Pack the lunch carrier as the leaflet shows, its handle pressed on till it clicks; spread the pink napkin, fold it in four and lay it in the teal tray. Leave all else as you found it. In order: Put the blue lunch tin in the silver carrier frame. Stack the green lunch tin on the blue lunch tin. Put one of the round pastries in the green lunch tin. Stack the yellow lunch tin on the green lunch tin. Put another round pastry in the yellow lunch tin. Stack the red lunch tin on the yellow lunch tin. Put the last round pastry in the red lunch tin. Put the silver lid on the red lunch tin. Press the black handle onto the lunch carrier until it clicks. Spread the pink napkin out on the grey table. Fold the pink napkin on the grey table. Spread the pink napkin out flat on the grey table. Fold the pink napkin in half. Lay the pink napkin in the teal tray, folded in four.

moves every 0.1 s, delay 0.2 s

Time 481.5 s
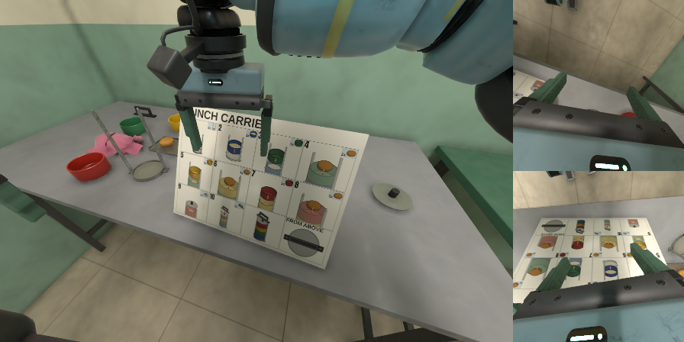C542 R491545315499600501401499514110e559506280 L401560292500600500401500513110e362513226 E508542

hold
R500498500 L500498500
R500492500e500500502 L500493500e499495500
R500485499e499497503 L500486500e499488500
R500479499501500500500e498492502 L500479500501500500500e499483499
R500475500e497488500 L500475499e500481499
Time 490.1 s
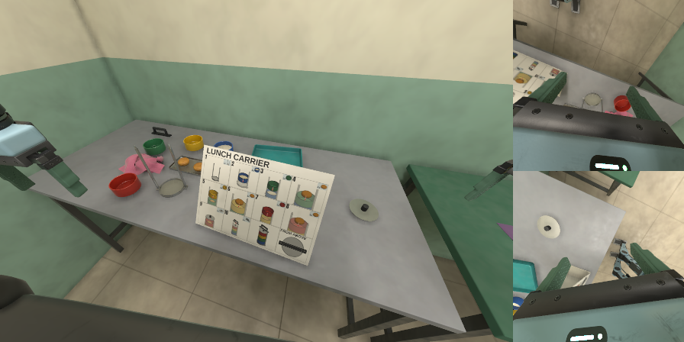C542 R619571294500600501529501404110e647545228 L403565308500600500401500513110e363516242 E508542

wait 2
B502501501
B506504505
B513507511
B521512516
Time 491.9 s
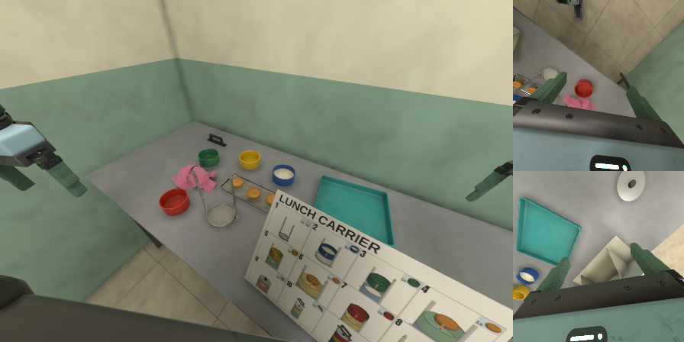C542 R619571294500600500529500404110e647545228 L403564308500600500401500513110e363516242 E508542

B557534545
B556534544
B552531541
B548528538
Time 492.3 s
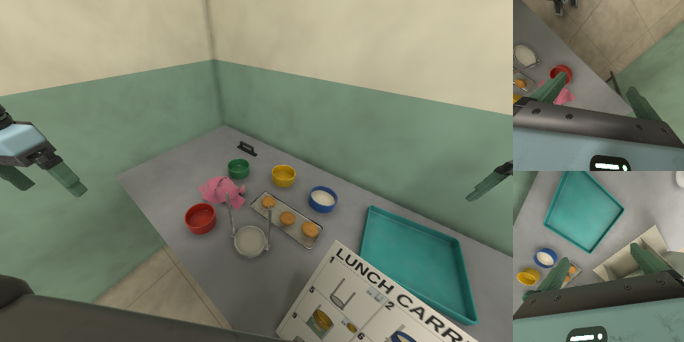C542 R619571294500600500529500404110e647545228 L403565308500600500401500513110e363516242 E508542

B543525534
B537522529
B532518524
B525514520
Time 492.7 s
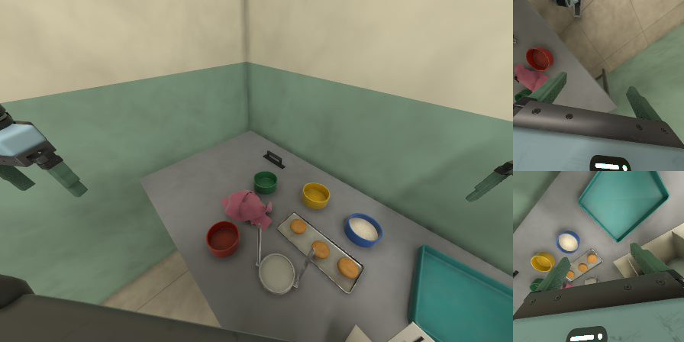C542 R619571294500600500529500404110e647545227 L403565308500600500401500513110e364516242 E508542

B518510514
B511506509
hold
hold
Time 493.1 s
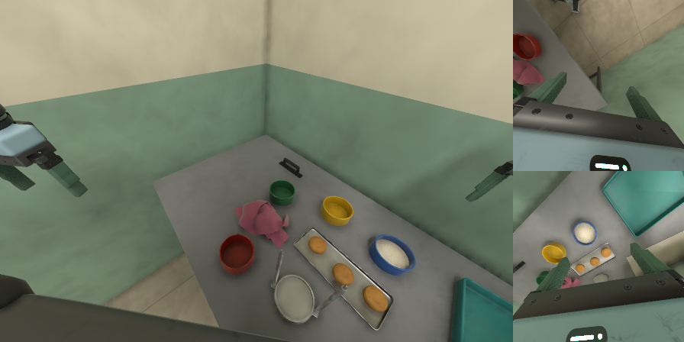C542 R619571294500600500529500404110e647545227 L403565308500600500401500513110e364516242 E508542

hold
hold
hold
hold
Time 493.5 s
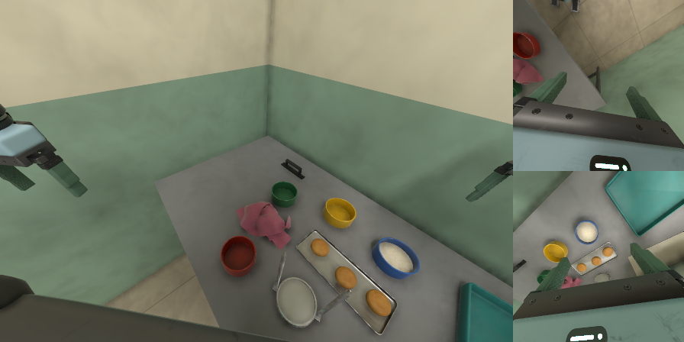C542 R619571294500600500529500404110e647545228 L403564308500600500401500513110e363516243 E508542

hold
hold
E497501
E479506
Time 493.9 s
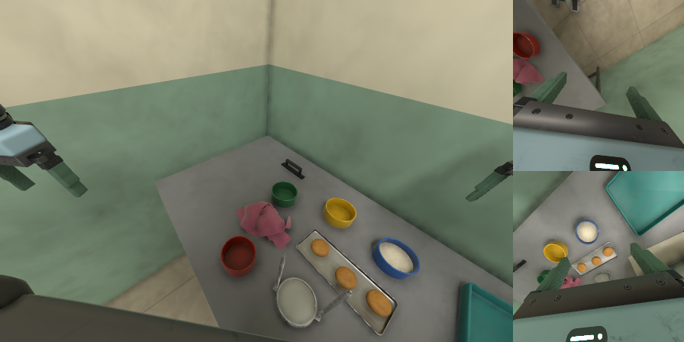C542 R619571294500600500529500404110e647545228 L403565308500600500401500513110e363516242 E508542

E448514
E415522
E393528
E388530
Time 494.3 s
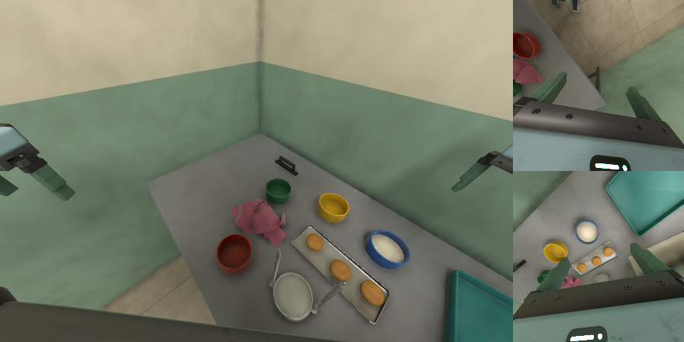C543 R614571303500600500536500407110e647544239 L398564300500600500400500505110e363516232 E503543

E404526
E437517
hold
hold
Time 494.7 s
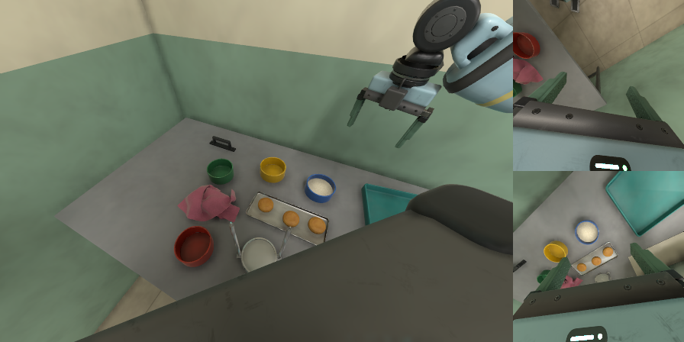C550 R572569345500600500573500431110e629542301 L378562249500600500408500462110e376514172 E478550

hold
hold
hold
hold
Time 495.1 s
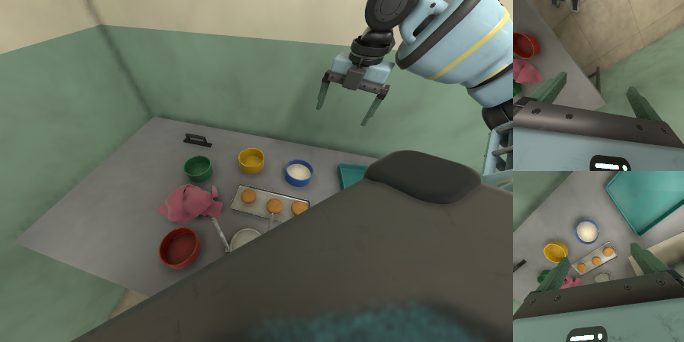C552 R559568352500600500580500440110e621542315 L377561235500600500412500452110e384513159 E471552

R500504501500498500500
R500508502500495500491
R499514503500492500500
R499520504500488500489
R499525505500485500500
R499528505500484500492
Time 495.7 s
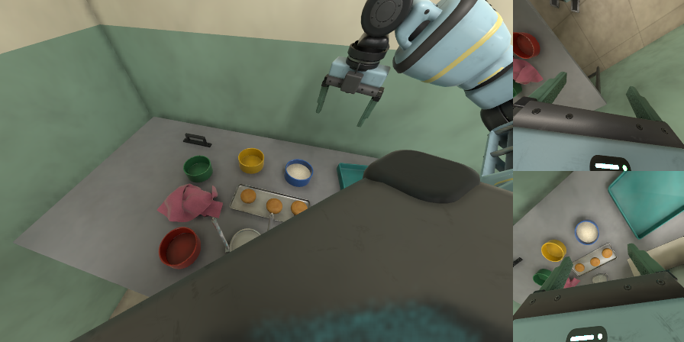C552 R559571353500600500584500445101e621543315 L377561235500600500412500452110e384513159 E471552

R499530506500483500500
R499529506500482500491
R499529506500482501500
R499529506500483501491
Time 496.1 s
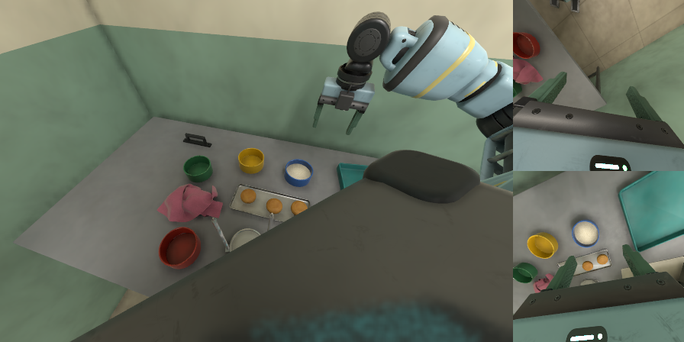C552 R558583355500600500594500467084e622545315 L377561235500600500412500452110e384513159 E471552

R499529506500483500500
R499529506500483500491
R499530506500483500500
R499530506501483500492
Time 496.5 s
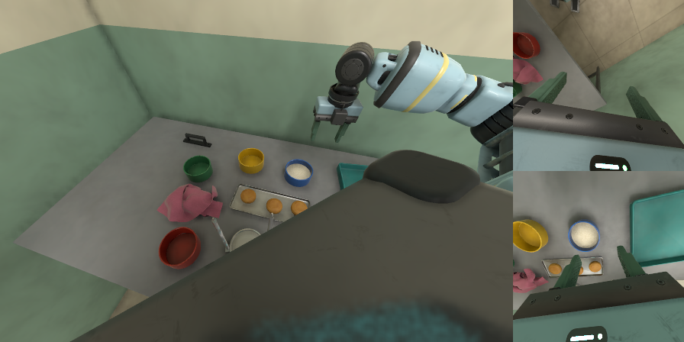C552 R558596358500600500600500492066e621548315 L377561235500600500412500452110e384513159 E471552

R498529505501482501500
R498528505500483501493
R499526506500485500500e494503505
R499523505500487500500
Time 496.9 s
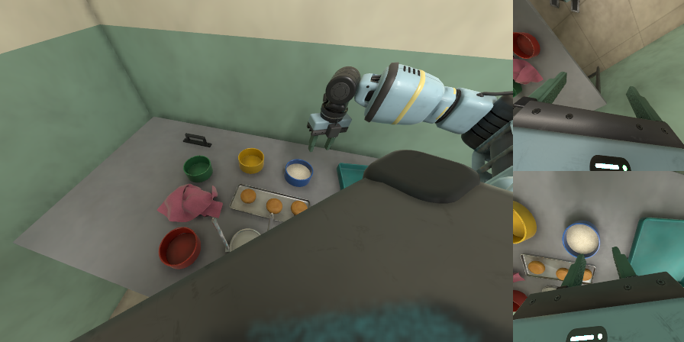C552 R557609360500600500598500519049e620551316 L377561235500600500412500452110e384513159 E471552

R499515504501491500500
R500509501500494500500
R500504501500497500500
R500502500500499500497
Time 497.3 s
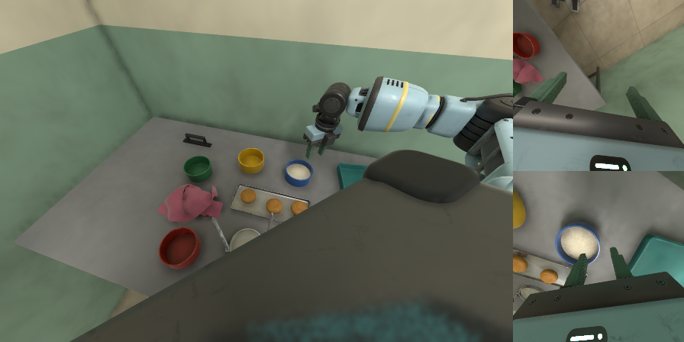C552 R557618363500600500593500537042e618553317 L377562235500600500412500452110e384513159 E471552

R500501500500500500497
R500500500500500500497
hold
R500500500
